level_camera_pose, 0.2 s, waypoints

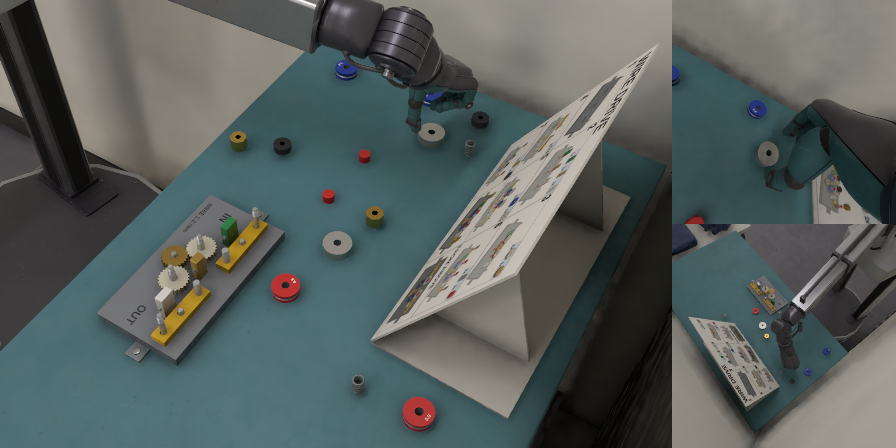R 154 833 903, -1 100 1, 73 0 69, 33, tips 15 11 122, 16 82 123, 6 36 87, -9 31 79, -18 32 70. Base. Camera 890, 1 77 63, 100 -1 0
R538708476499600501573500569033t500500500i500500500m500500500r500500500l500500500 B500500500

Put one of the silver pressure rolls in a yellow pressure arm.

R539710476499600501573500568028t500504499i500494500m500499500r500500498l501501501
